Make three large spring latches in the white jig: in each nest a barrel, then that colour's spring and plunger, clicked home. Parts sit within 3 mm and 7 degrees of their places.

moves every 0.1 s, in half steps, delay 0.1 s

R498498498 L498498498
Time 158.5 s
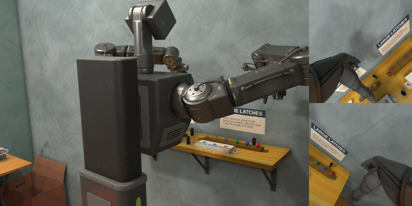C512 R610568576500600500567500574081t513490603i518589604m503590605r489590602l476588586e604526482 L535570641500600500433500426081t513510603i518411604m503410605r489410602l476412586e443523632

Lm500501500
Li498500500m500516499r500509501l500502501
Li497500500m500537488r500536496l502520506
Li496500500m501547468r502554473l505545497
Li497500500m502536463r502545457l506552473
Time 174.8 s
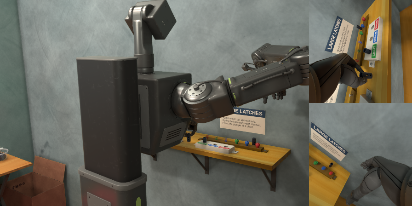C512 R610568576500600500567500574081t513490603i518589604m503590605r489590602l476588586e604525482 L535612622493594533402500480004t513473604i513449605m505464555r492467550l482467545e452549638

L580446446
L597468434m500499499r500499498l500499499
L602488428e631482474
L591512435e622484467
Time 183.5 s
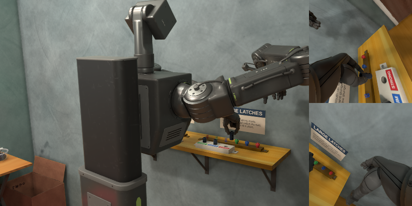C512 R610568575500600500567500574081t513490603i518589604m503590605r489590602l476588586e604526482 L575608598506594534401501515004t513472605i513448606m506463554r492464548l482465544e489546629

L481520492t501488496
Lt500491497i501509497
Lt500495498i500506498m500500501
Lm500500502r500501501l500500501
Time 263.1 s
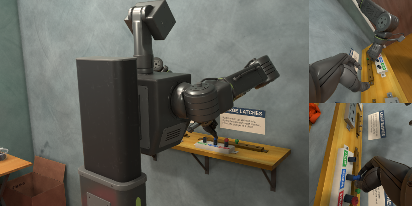C512 R561612605558581510489496599007t510525604i513554605m505534591r492534551l483533546e589536539 L527577631514599495406514531025t513487604i513435606m505464563r492467555l482467550e427545633

R502478496503498514500t501498500m501498491r500500501l500500501
R503474494503498524500m501499481r500500502
R503478492503496530500t502498501m500500481
R501484492503498524500m500502486r500500502l500500501
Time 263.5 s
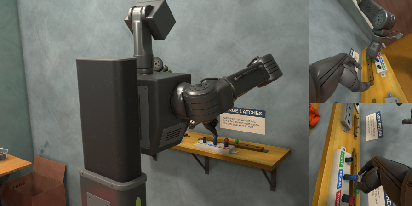C512 R561609605551585512488493599008t511523604i513556605m506532577r492534552l483533547e593534534 L527577631514599495406514531025t513487604i513435606m505464563r492467555l482467550e427545633

Rm500503490l500500501
Rm500501495r500500502l500500501
R498500498l500500501
Rm500501497l500500501
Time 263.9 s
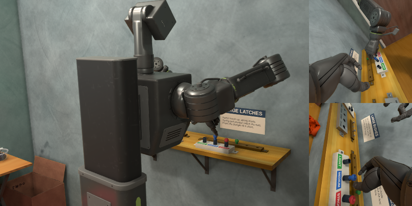C512 R561608604543589513488491599011t512522605i513556605m506535565r492534554l482533548e595535531 L527577631514599495406514531025t513487604i513435606m505464563r492467555l482467550e427545633

Rt501506500i503496500m499496502r499500501l500500501
Rt501511500i503494500m499501506l500500501
Ri503494500m499503508
Ri502494500m500504508
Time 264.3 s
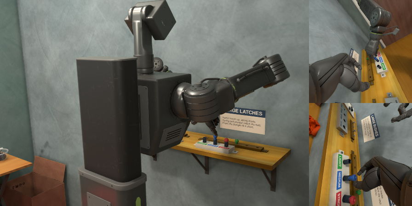C512 R560608604543589513488491599000t513530605i516551605m505535570r491534555l482533549e595535531 L527577631514599495406514531025t513487604i513435606m505464563r492467555l482467550e427545633

Ri502496500m500503507
Rm500501505
Rm500500505
Rm500500504
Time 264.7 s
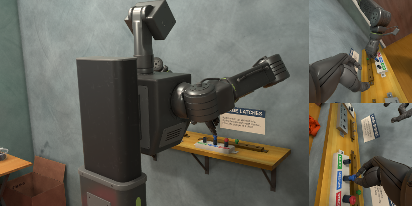C512 R560608604543589513488491599000t513533605i518547605m505537579r491534555l482533549e595535531 L527577631514599495406514531025t513487604i513435606m505464563r492467555l482467550e427545633

Rm500500504
Rm500500504
Rm500500504
Rm500500504
Rm500501504
Rm500501504
R500498498500498502500m500501504
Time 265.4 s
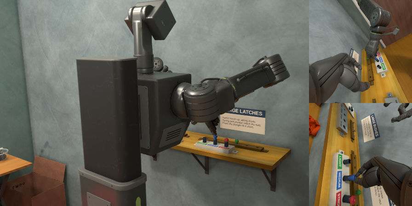C512 R560608604543589513488491599000t513533605i518547605m505538586r491534555l482533549e595535531 L527577631514599495406514531025t513487604i513435606m505464563r492467555l482467550e427545633

R502498498501498512500m499501504
R504498496501496524500m500501504
R506500497504496535500m500501504
R506500497504496539500m500502504
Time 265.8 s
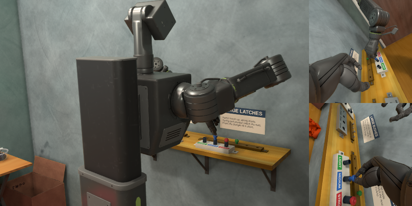C512 R560608604535592514488490599000t513533605i518547605m504539591r491534555l482533549e598536527 L527577631514599495406514531025t513487604i513435606m505464563r492467555l482467550e427545633

R506500497504496539500m500502504
R504500496504496539500m500502504
R504500496504496539500m500502504
R504502496504496537500m500502504
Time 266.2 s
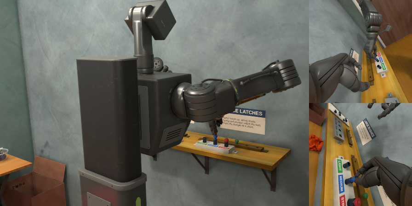C512 R561608604513598516488485598000t513533605i518547605m504541597r491534555l482533549e602539519 L527577631514599495406514531025t513487604i513435606m505464563r492467555l482467550e427545633

R504502498503498526500m500502504
R502506498m499503504
R500508498m499503504
R500512496m499503503
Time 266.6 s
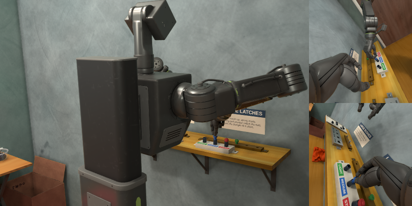C512 R561609604498598518489482598000t513533605i518547605m504544602r491534555l482533549e604542516 L527577631514599495406514531025t513487604i513435606m505464563r492467555l482467550e427545633

R500514496m500504504
R501518494m500505504
R500520496m500506504
Rt499501500m500508505
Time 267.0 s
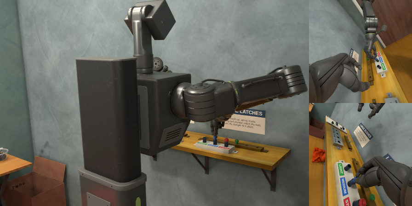C512 R561610604499598519489481598000t513532605i518547605m504543601r491534555l482533549e604543516 L527577631514599496406514531025t513487604i513435606m505464563r492467555l482467550e427545633

R500518498m500509505
Rm500510505
hold
Rm499503504
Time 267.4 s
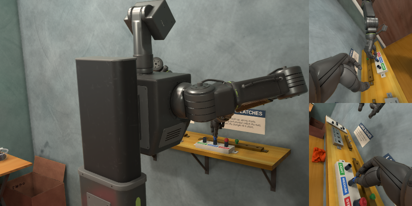C512 R561610604499598519489481598000t513533605i518548606m504544600r491534555l482533549e604543516 L527577631514599496406514531025t513487604i513435606m505464563r492467555l482467550e427545633

Ri499498500m499502503
Rt498500499i499497499
R500516502i499496499
R500516502
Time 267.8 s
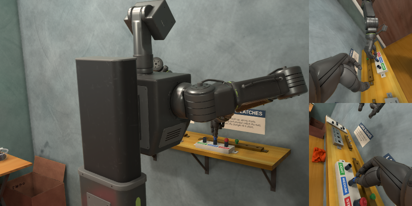C512 R561610604498598519489481598000t512532604i517547605m503543600r491534555l482533549e604543516 L527577631514599496406514531025t513487604i513435606m505464563r492467555l482467550e427545633

R500516502m501504504
hold
hold
hold
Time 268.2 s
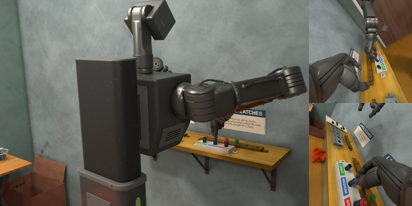C512 R561610604498598519489481598000t512531604i517546605m504541599r491534555l482533549e604543516 L527577631514599496406514531025t513487604i513435606m505464563r492467555l482467550e427545633

hold
R500514502490500499500
R500514504482500498500
hold
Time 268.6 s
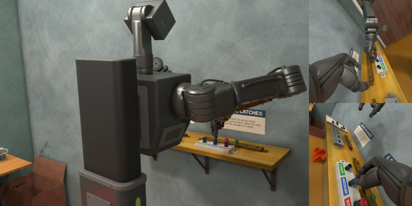C512 R560610604499599515489485598000t512531604i517546605m504541599r491534555l482533549e603540518 L527577631514599496406514531025t513487604i513435606m505464563r492467555l482467550e427545633

R500514502490500499500
hold
R502514500
hold
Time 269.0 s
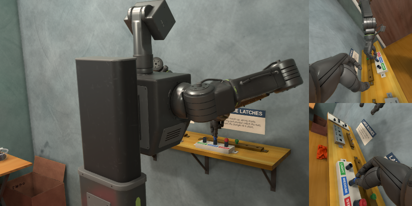C512 R560610605499599511489489599000t512531604i517545605m504540599r491534555l482533549e601538520 L527577631514599496406514531025t513487604i513435606m505464563r492467555l482467550e427545633

hold
R500516500
R500518500
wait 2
R500518500
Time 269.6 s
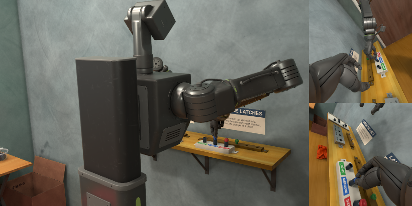C512 R560610604499599511489489599000t512531604i517545605m504540599r491534555l482533549e601538520 L527577631514599496406514531025t513487604i513435606m505464563r492467555l482467550e427545633

R500518498
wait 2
R500510498
R500504498
R500502498
hold
R498504498t500504500i501502500m498509505
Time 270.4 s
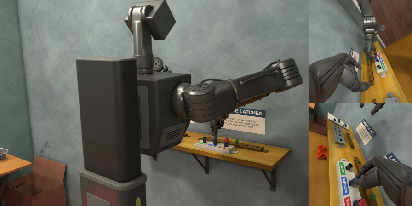C512 R560610604499599510489490599000t511531604i517545605m504541600r491534555l482533549e601537520 L527577631514599495406514531025t513487604i513435606m505464563r492467555l482467550e427545633

Rt501506500i502504500m497511506
Rt501507500i503505501m497513506
Rt502506500i501501501m497513506
Ri499499500m498512505
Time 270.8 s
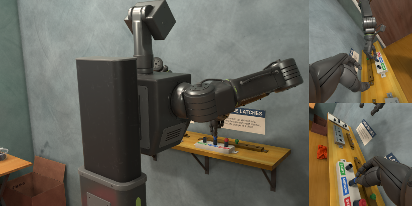C512 R560610604499599511489489599000t512536605i519549606m503545601r491534555l482533549e601537520 L527577631514599496406514531025t513487604i513435606m505464563r492467555l482467550e427545633

Rt501500499m500511505
R500508498
R500502498
R500494498t500496501i500499500m501497502
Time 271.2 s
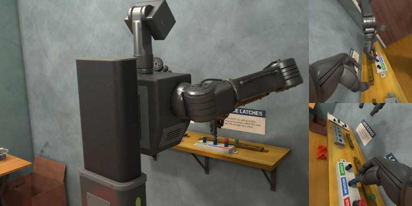C512 R560609605499599511489489599000t513537604i518548605m503548602r491534555l482533549e601537520 L527577631514599495406514531025t513487604i513435606m505464563r492467555l482467550e427545633

R502494498504500500500m501493500
R504494496506500501500m501493500
Rm500494500
Rt500499500m500502502
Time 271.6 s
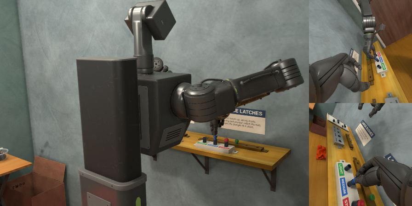C512 R561609605499599513489487599000t512534605i518547605m504543603r491534555l482533549e602538518 L527577631514599495406514531025t513487604i513435606m505464563r492467555l482467550e427545633

Rm499505502
hold
hold
R500500498502500500500
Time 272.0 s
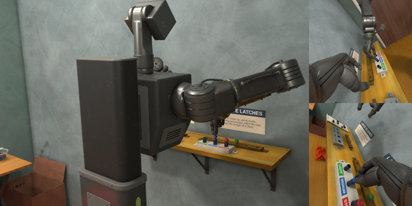C512 R561608604499599513489487599001t512533605i518547605m503547605r491534555l482533549e602538518 L527577631514599495406514531025t513487604i513435606m505464563r492467555l482467550e427545633

R500502498m500501500
R500504498
R498506498
R498506498
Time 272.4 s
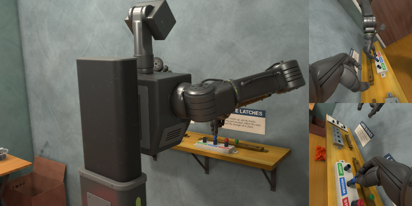C512 R561609605499599514489486598002t512533605i518547605m503548605r491534555l482533549e602539518 L527577631514599495406514531025t513487604i513435606m505464563r492467555l482467550e427545633

R498506498
R498506496t500500499
R498508496
R499508494t500499499
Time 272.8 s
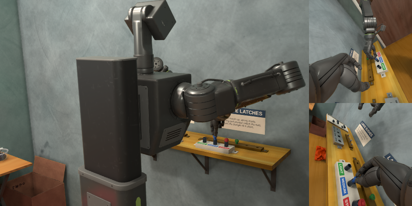C512 R561609604499599514489486598002t512534604i518547605m503548605r491534555l482533549e603539518 L527577631514599495406514531025t513487604i513435606m505464563r492467555l482467550e427545633

Rm501499500
Rt499498501
R498508496t499498502i499499500
Rt499499502
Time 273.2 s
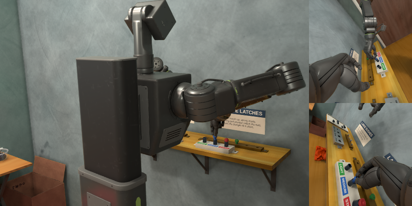C512 R561610604499599514489486598003t512532604i518547605m504548605r491534555l482533549e603540518 L527577631514599495406514531025t513487604i513435606m505464563r492467555l482467550e427545633

Rm500498501
L500498498
R500510496t500501499i501500500m499500500
R501510494t500502498
